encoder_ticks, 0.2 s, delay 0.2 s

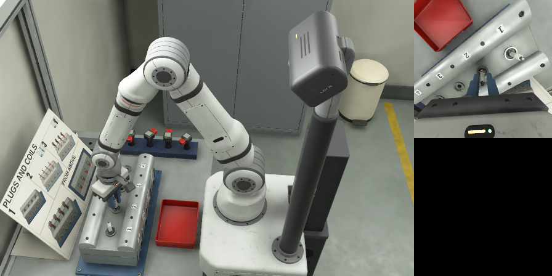R joints 0 25 131 1 24 30, 452 -2 154, 1 0 -100, 51 86 1, 17. Torso joints 605. Base. Camera 131 856 1341, 3 -70 -71, -100 -7 2
2052,2336,3536,2055,2316,2385,17,605,0,0,2048

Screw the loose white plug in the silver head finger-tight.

2051,2337,3535,2044,2317,1789,17,605,0,0,2048
